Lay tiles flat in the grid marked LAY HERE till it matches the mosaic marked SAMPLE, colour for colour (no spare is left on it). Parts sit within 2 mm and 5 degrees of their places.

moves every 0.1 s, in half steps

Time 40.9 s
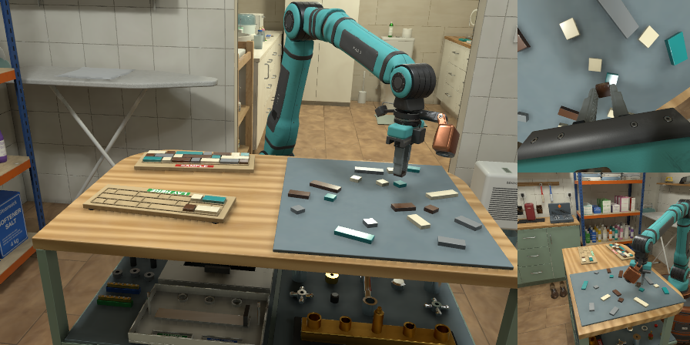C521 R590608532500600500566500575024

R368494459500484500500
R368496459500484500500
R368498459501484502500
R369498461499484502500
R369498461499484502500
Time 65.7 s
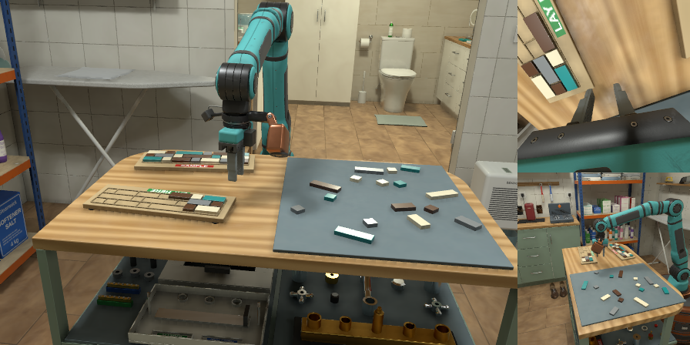C521 R490608519499600500533500594036

R622498542499512498500
R622498542499512498500
R624498544500512500500
R624496542500512500500
R622496542500512500500
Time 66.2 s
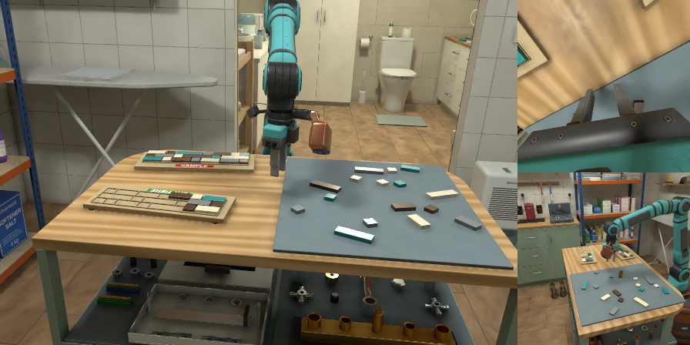C521 R516608528499600500542500591036

R622496542499512498500
R622498542499512498500
R622498542499512498500
R622498542501512498500
R622498542501510498500
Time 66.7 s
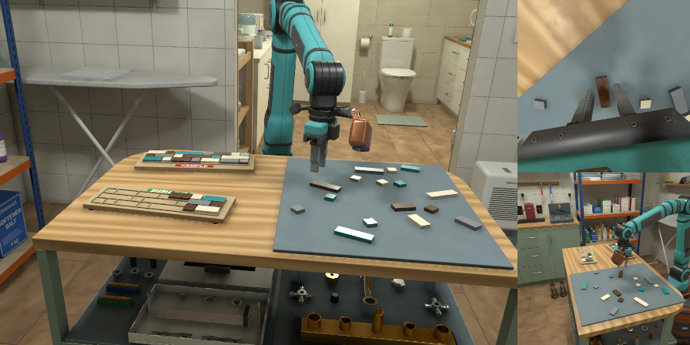C521 R542608536499600500550500587036

R619500541499512498500
R614510538500512500500
R601520536500512500500
R573526526500510500500
R543526516499506498500
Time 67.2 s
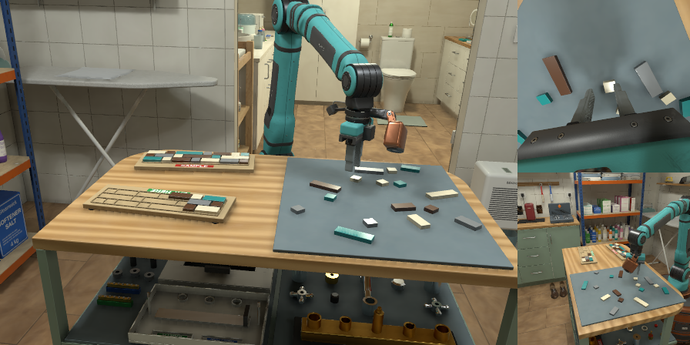C521 R565611544499600500557501582036

R517516507
hold
hold
hold
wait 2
R498500501
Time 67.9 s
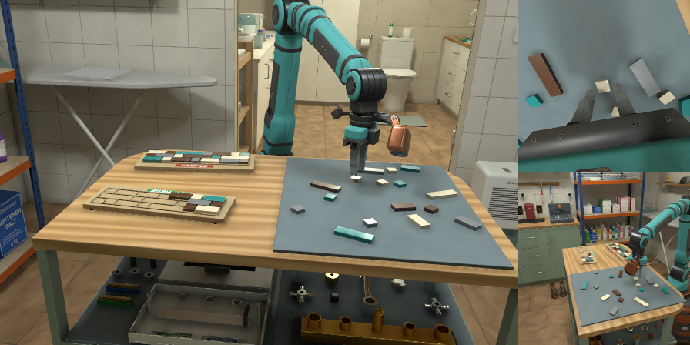C521 R568613544500600500558500582036

hold
hold
R498498501
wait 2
R499506502
R499516502
R499522502
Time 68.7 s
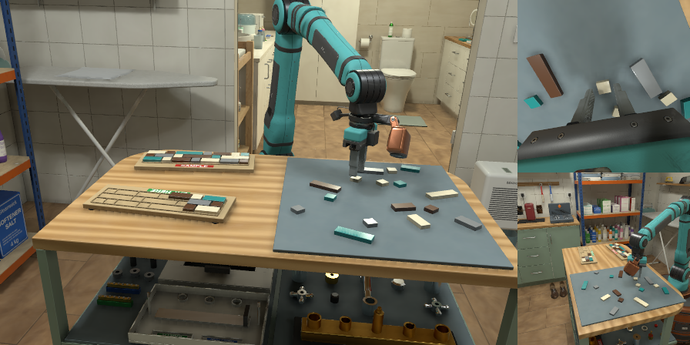C521 R567615544500600500558500582036

R498518501
R500510500
hold
hold
R499498502500500500464
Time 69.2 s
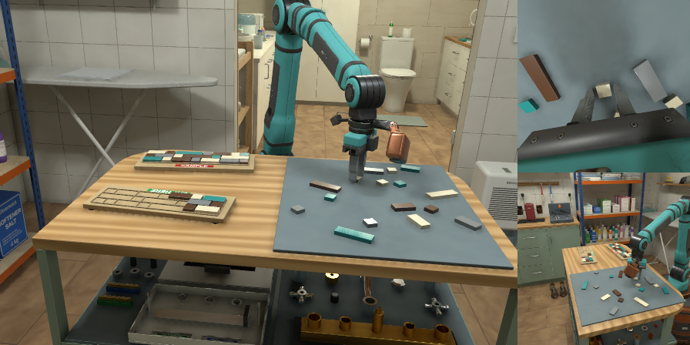C521 R567618544500600500558500582036

hold
hold
hold
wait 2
R498484501
R491470499
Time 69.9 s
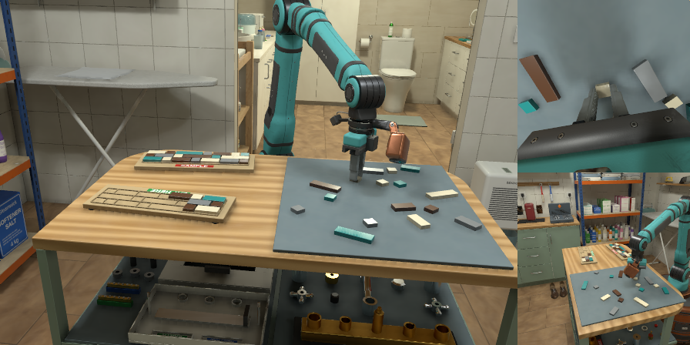C521 R567617544500600500558500582024

R467452487500496500500
R439446477500492500500
R408456465500488500500
R391470458500488500500
R382486455500488500500
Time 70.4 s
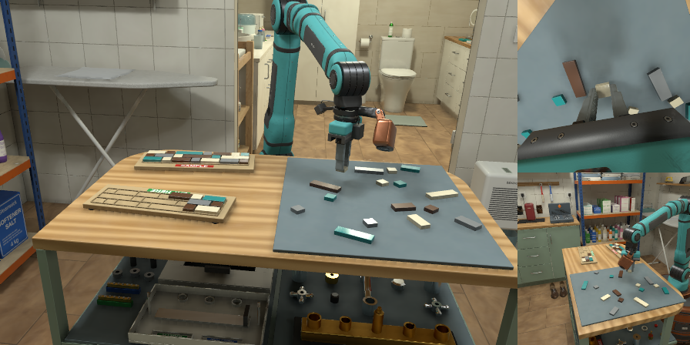C521 R554608539500600500553500585024

R379494453501488502500
R379498453501488502500
R379498453499488502500
R379498453498488501500
R379496453498488501500
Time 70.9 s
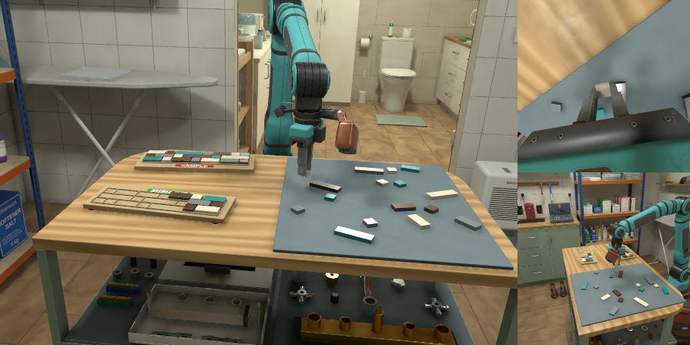C521 R528608528500600500545500589024

R379498453500488500500
R379498453501488502500
R379498453501488502500
R379496453499488502500
R381498453499488502500
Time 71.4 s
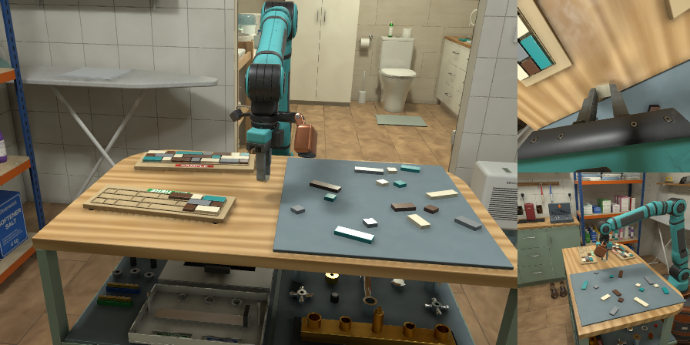C521 R501608518501600500537500593024

R382498455500488500500
R382498455500488500500
R381498453500488500500
R381498453499488502500
R383500454499488502500
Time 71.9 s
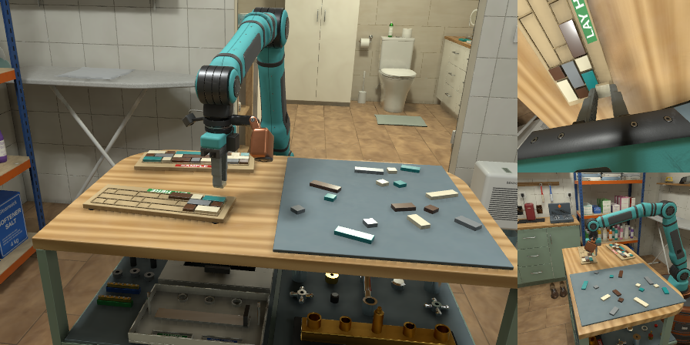C521 R475608508501600500528499596024

R391506458499488502500
R403514463500488500500
R432520475500490500500
R460520487
R486510496499496502500
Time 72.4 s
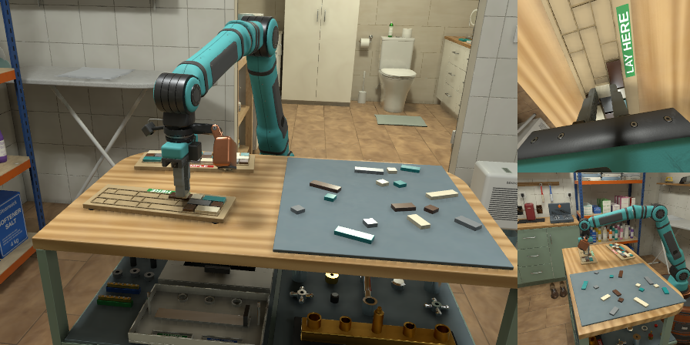C521 R456612500501600500521499598024

hold
R501500502
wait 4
R502496501
R503496503
hold
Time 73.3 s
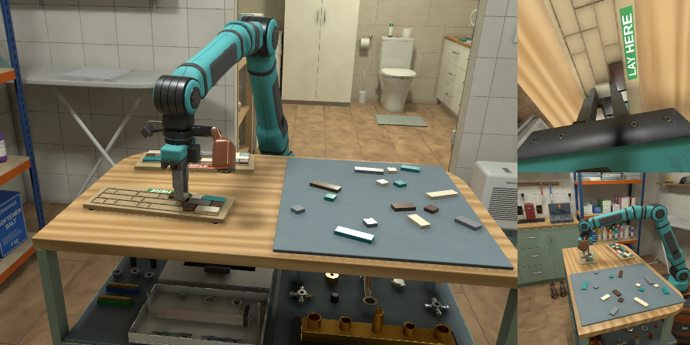C521 R456612500500600500520500598024

R503496503
hold
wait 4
R501504502
R501512502
R501516502
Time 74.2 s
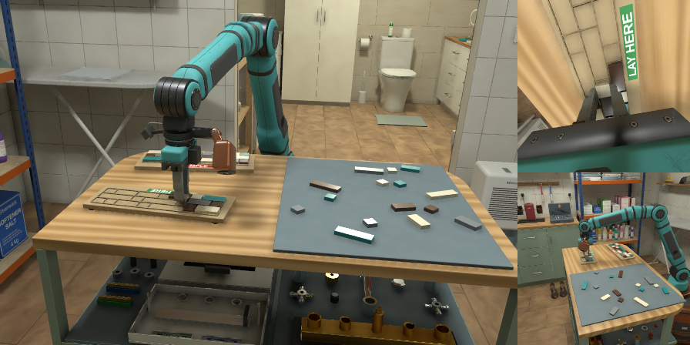C521 R456614500500600500520500598024

R501514502
hold
hold
hold
R501498502500500500512
hold
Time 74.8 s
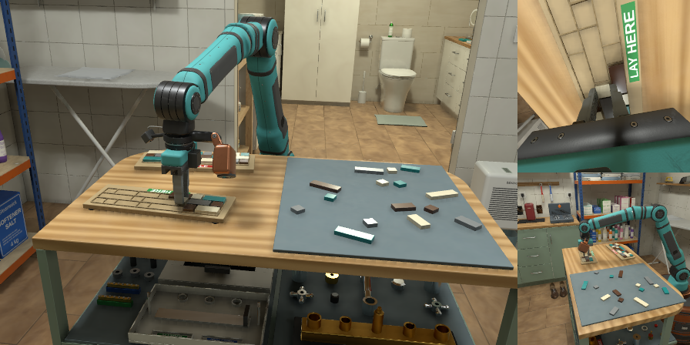C521 R456615500500600500520500598029

hold
hold
R502496501
R506484500
R514472498500502500500
R541458490500504500500
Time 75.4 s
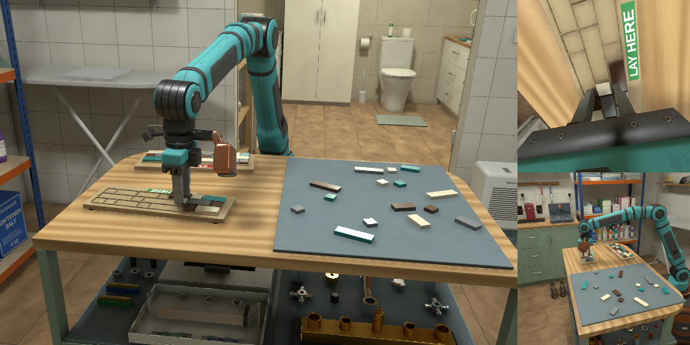C521 R457614500500600500520500598036

R571456478500508500500
R601464467500510500500
R616478462500512500500
R626490459500510500500
R628496459498510501500
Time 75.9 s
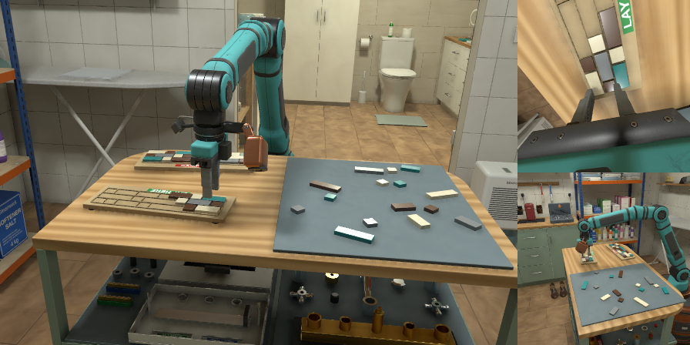C521 R477608493500600501527499596036

R628496459498510501500
R626496459498512499500
R626496459499512498500
R626498459499510498500
R628498459500510500500
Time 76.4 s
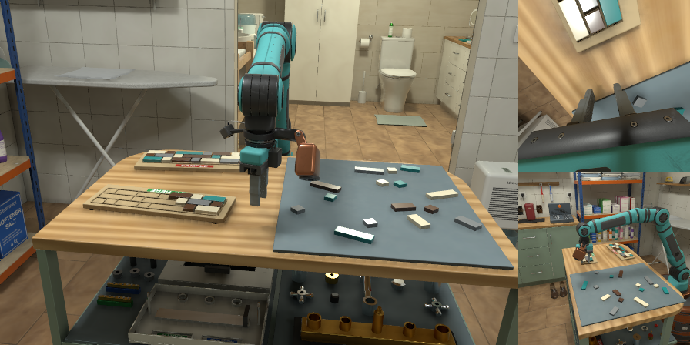C521 R503608483500600500535500594036

R628496459500510500500
R628496459500512500500
R627498457499510498500
R628498459499510498500
R626502459499510498500
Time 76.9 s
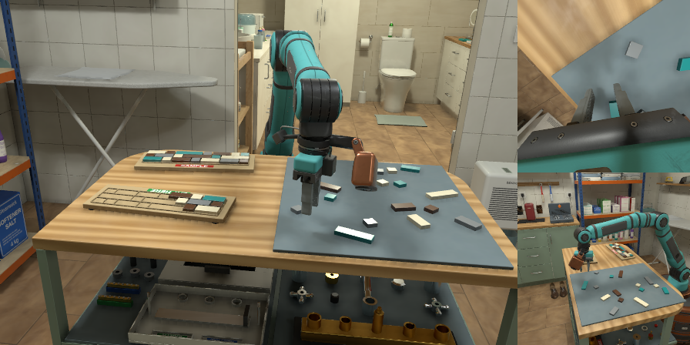C521 R531608474500600501542500591036

R618510462498512501500
R605520466498510501500
R573524478500508500500
R543524489499506498500
R516516497
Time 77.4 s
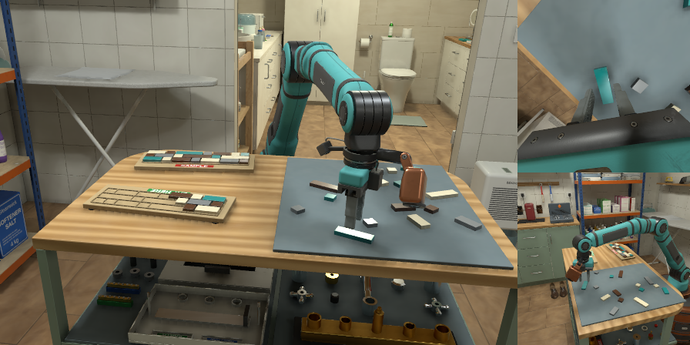C521 R550612467500600500548500588036

hold
hold
R501498502
hold
R501500502
R501510502
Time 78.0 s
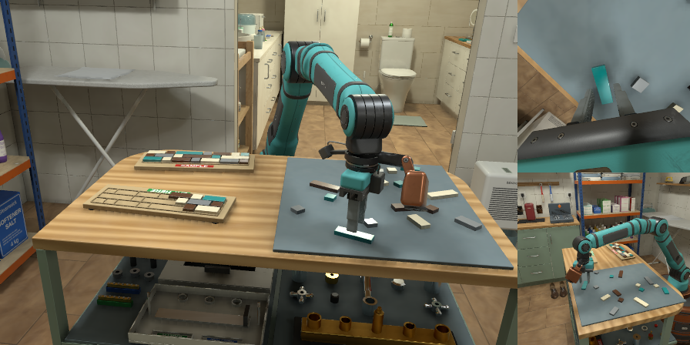C521 R551613467500600500549500587036

R501520502
R501524502
R501518502
R501510502
hold
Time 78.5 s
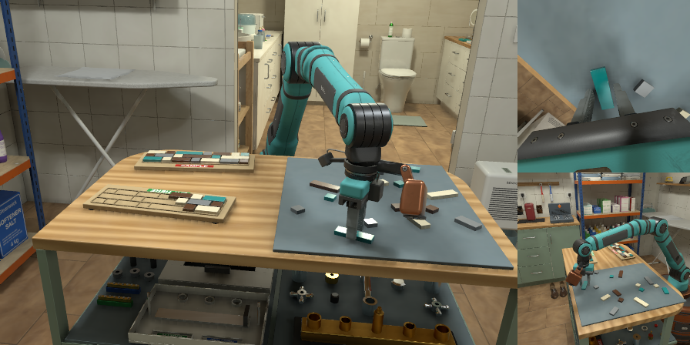C521 R551618467500600500549500587036

hold
R501498502500500500464
hold
hold
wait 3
R499484502
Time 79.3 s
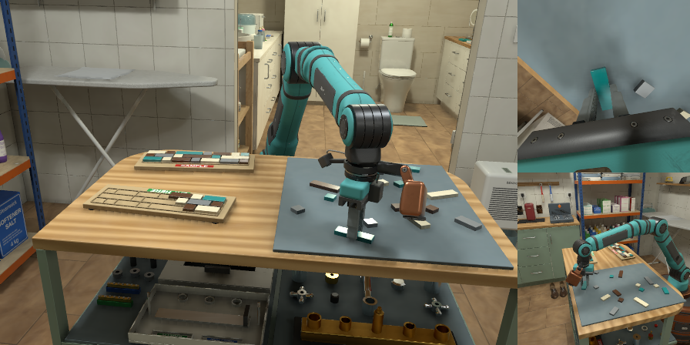C521 R551618467500600500549500587024

R491468505
R467450510500496500500
R439440519500494500500
R408450526500490500500
R388466532500490500500
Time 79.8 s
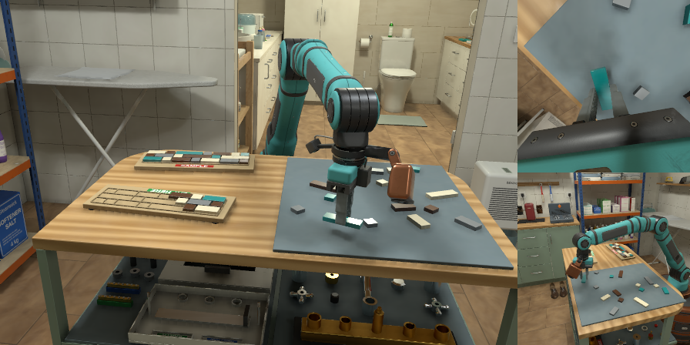C521 R543610469501600500546500589024

R379484535501490502500
R377494536501490502500
R377494536501490502500
R377496536500490500500
R377496536500492500500
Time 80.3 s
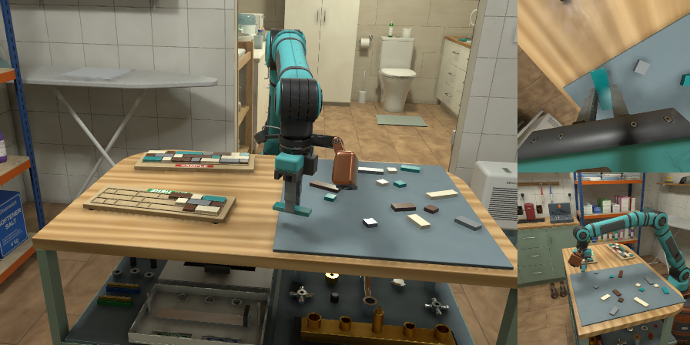C521 R516608476500600500539499592024

R377496536500490500500
R377498536501490502500
R377496536499490502500
R377496536499490502500
R377496536500490500500
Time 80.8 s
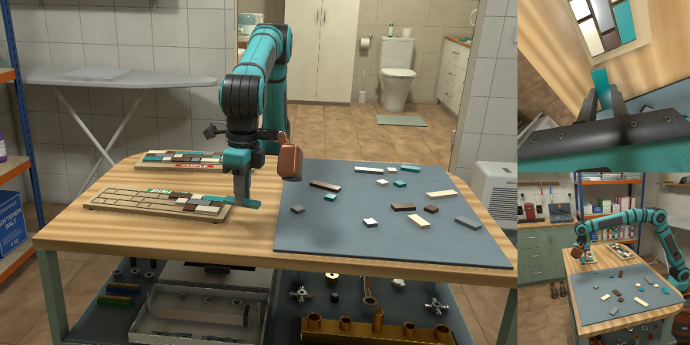C521 R489608483500600500532500595024

R376496534500490500500
R377496536500492500500
R379498535501490502500
R379500535501490502500
R387508533501490502500
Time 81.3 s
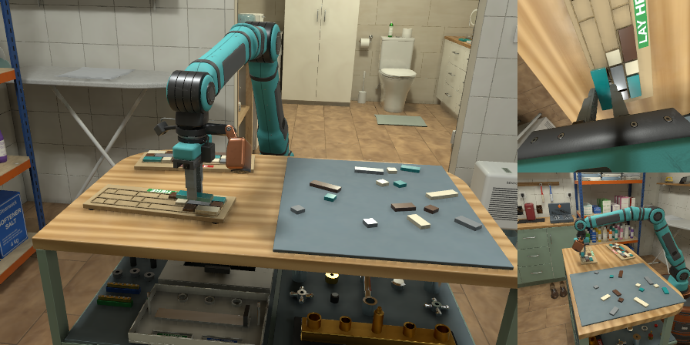C521 R463608491500600500525500597024

R400516528500492500500
R431520521500492500500
R462520514
R485512507
hold
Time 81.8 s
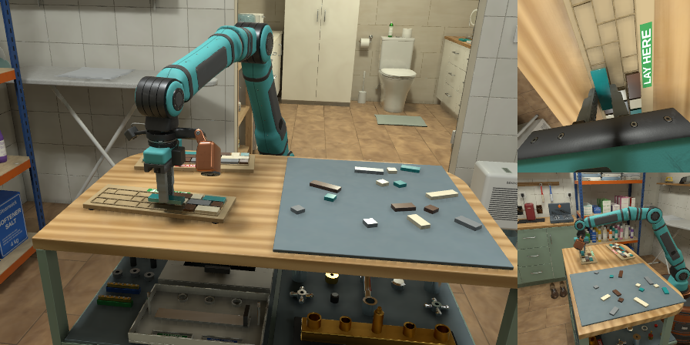C521 R448613495500600500520500598024

R501498502
hold
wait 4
R501506502
R501514502
R501520502
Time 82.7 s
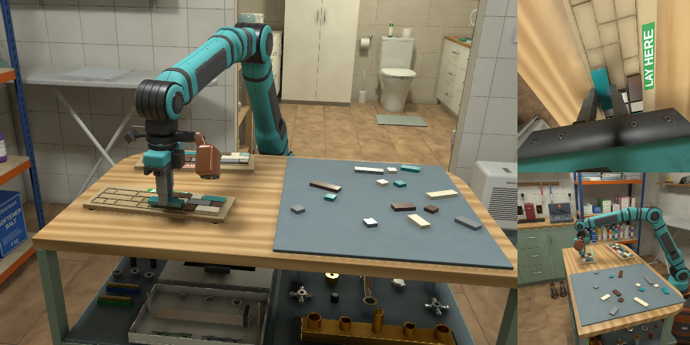C521 R448615495500600500520500598024

R502516501
R502510501
hold
hold
hold
R501498502500498500512
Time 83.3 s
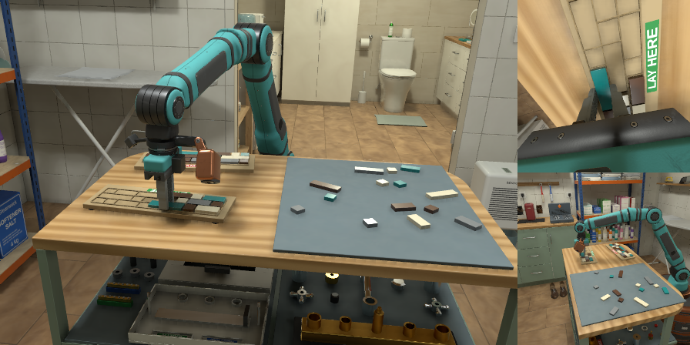C521 R448617495500600500520500598024

hold
hold
hold
R503488503498502501500
R505476503498504501500
R524462503500510500500
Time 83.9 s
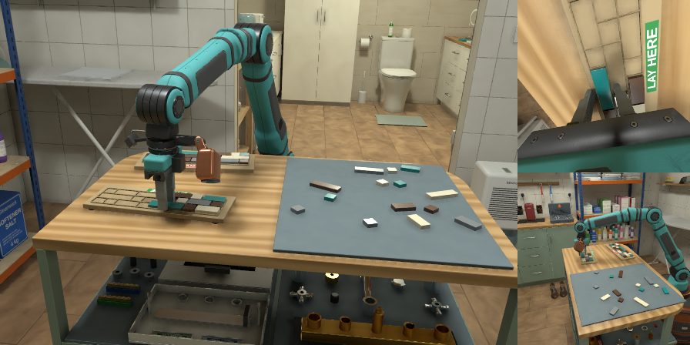C521 R448616495500600500520500598036

R556450504500518500500
R589454504500528500500
R612464505501532502500
R625480506500534500500
R631492504500532500500
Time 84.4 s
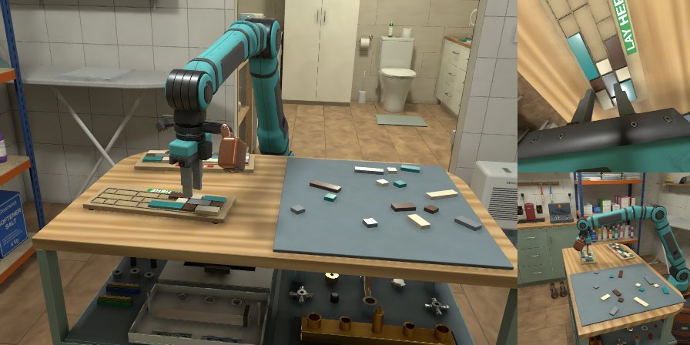C521 R466608495500600501538500592036

R631494504500534500500
R631496506500534500500
R631498504500534500500
R631498506498532499500
R631498506498532499500
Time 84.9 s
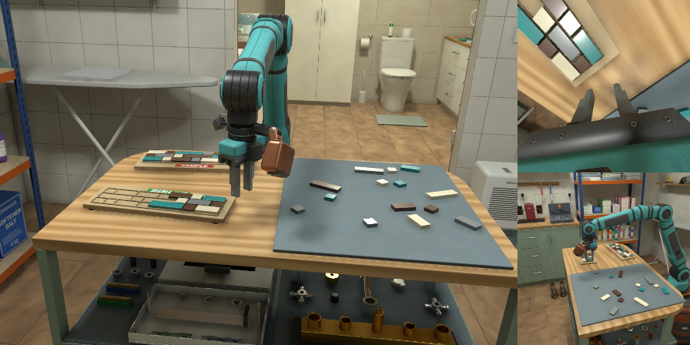C521 R494608495500600500560500580036

R631498504499532498500
R626504503500534500500
R618514504500534500500
R595522504500530500500
R562526504499522498500
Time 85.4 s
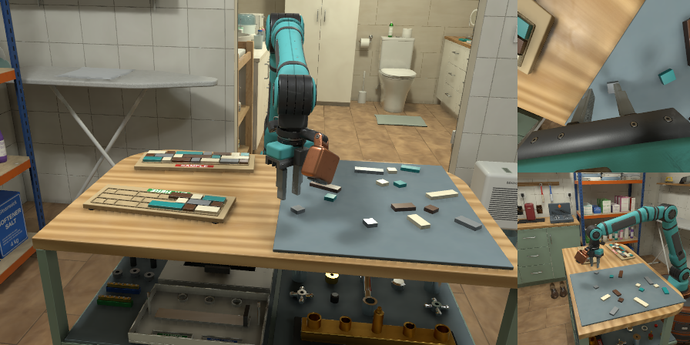C521 R520610495499600500578500563036

R530522503499514498500
R511512503
hold
hold
hold
R501510502
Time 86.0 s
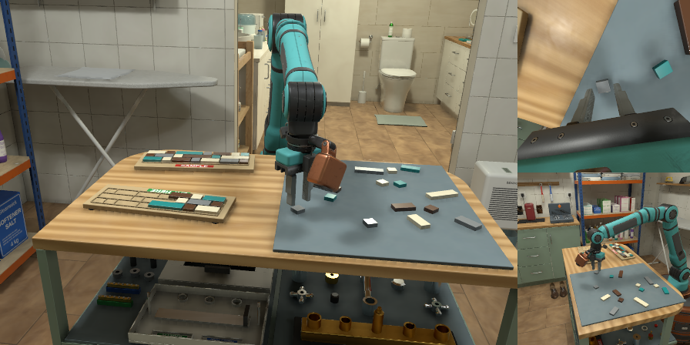C521 R524613496500600500582500558036

R501520504
R501526504
R501520504
hold
hold
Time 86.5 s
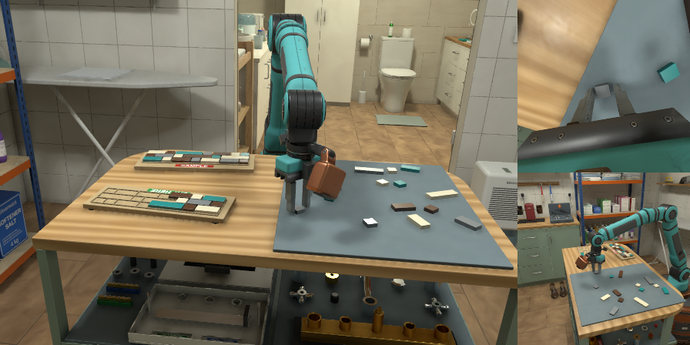C521 R524618496500600500582500558036

R501498502
R501498502500500500464
hold
hold
hold
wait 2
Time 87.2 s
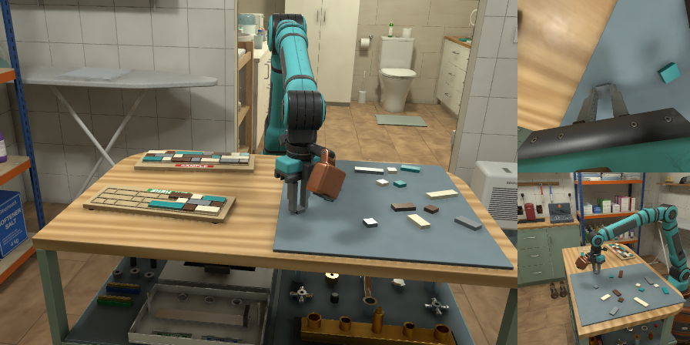C521 R524618496500600500582500558024

R499484502
R492468502500496500500
R467450508500488500500
R439442512500480500500
R409452517500474500500
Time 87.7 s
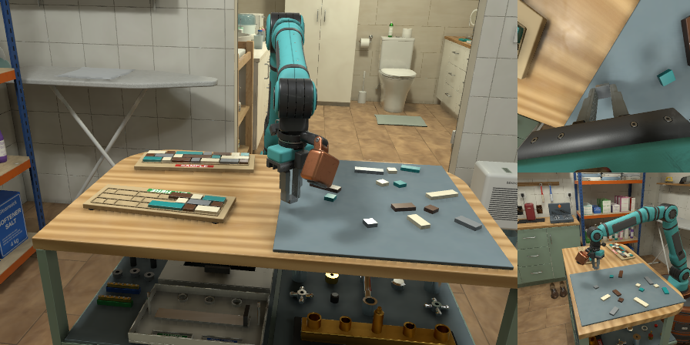C521 R517611497501600500577499564024

R393466520498472501500
R384484523501470502500
R380492524501470502500
R379496522501470502500
R381498522500470500500
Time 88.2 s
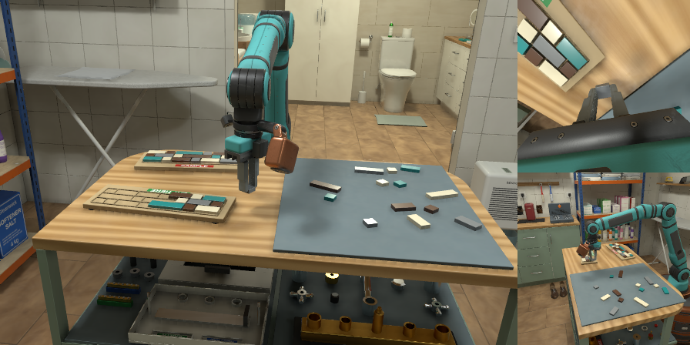C521 R492608501500600500561500579024

R381498522500470500500
R381498522500472500500
R381496522501472502500
R381496522501472502500
R382498524501470502500
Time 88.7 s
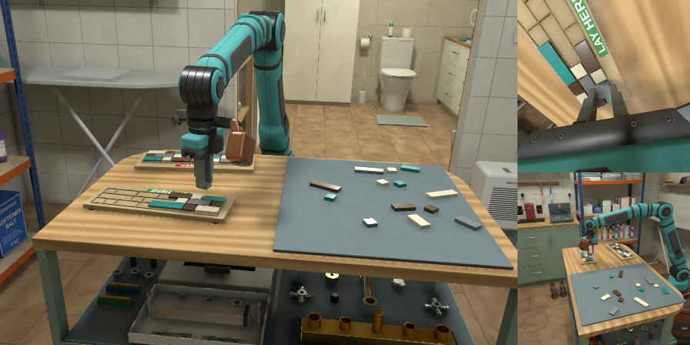C521 R466608506500600500542499591024

R382502524500470500500
R387508522498470501500
R401516518498472501500
R431520513501478502500
R461520510501484502500
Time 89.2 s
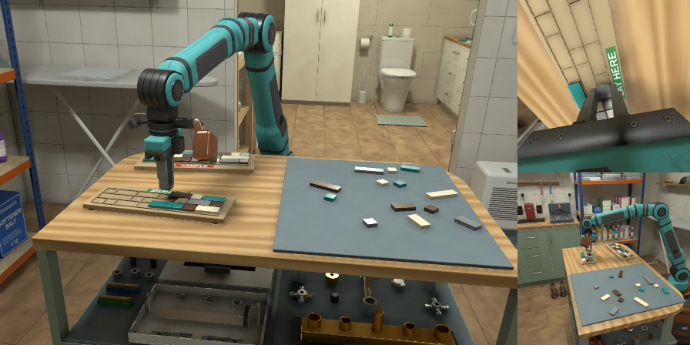C521 R445611509500600500523500597024

R485512505501490502500
hold
R499500502
hold
hold
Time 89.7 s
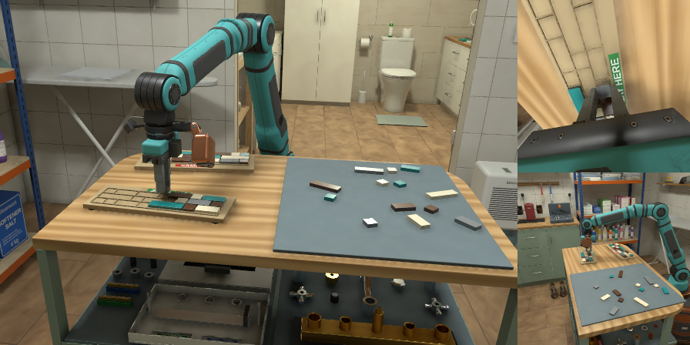C521 R444613510500600500520500598024

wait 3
R501504504
R501514504
R501520504
R501518502
hold
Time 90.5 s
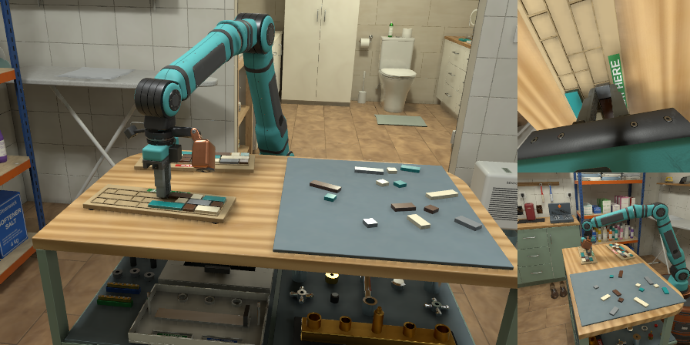C521 R444616510500600500520500598024

R501502502
hold
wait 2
R501498502500500500512
hold
hold
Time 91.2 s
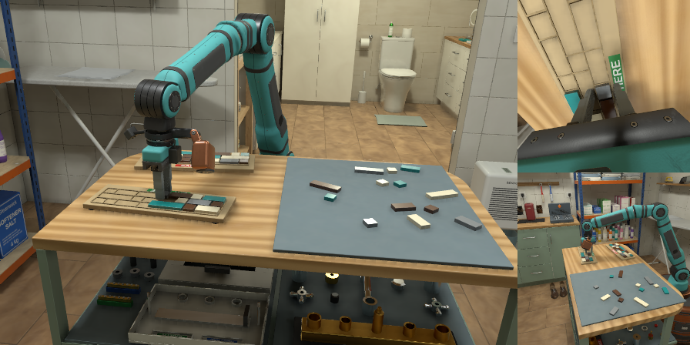C521 R444617510500600500520500598036

hold
R502494501
R504482501
R513470500500498500500
R538456495500494500500
R569450487500490500500
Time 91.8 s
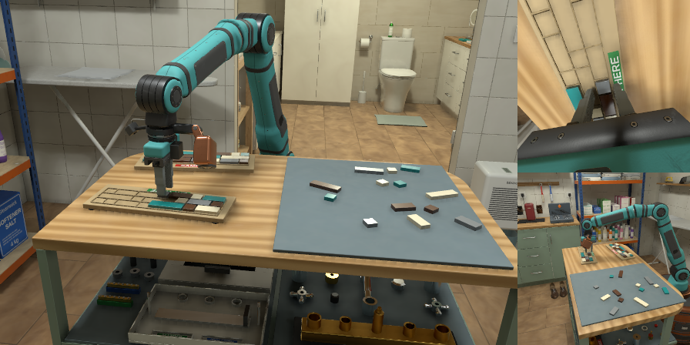C521 R446613509500600500519500598036

R600460478500488500500
R619474472500486500500
R627486472500486500500
R629492471498486501500
R629496471498488499500
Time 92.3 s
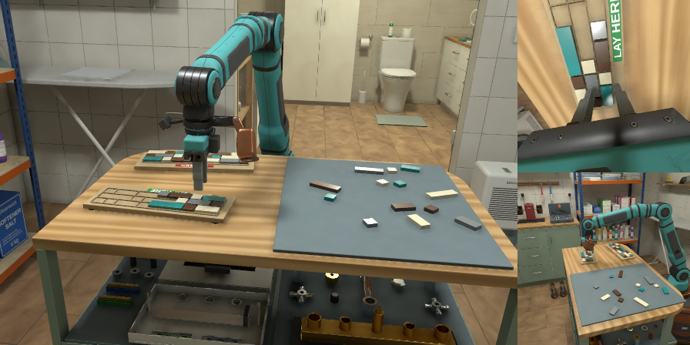C521 R470608503500600501509500600036

R629496471499488498500
R629498471499486498500
R631498470500486500500
R631496470500486500500
R631496470500486500500
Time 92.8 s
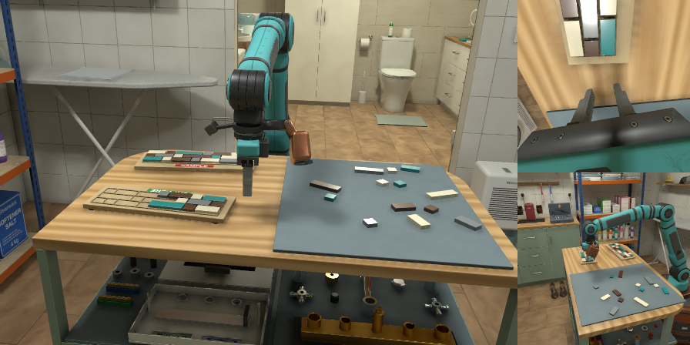C521 R497608496499600500499500600036

R629496471499486498500
R630498473499486498500
R629498471499488498500
R629498471500488500500
R629498471500486500500
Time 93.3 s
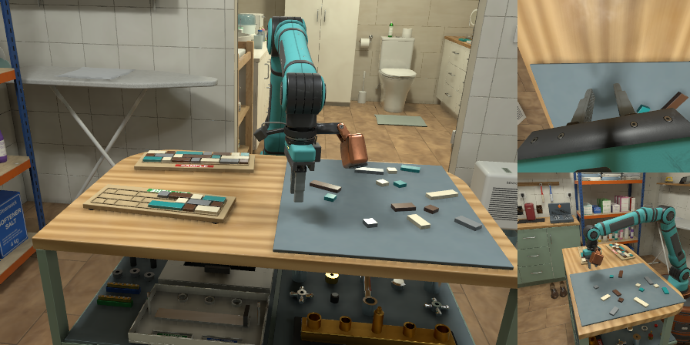C521 R525608489500600500489500599036

R629498471499486498500
R631498470499486498500
R629500471499486498500
R622510473500486500500
R606518478500488500500
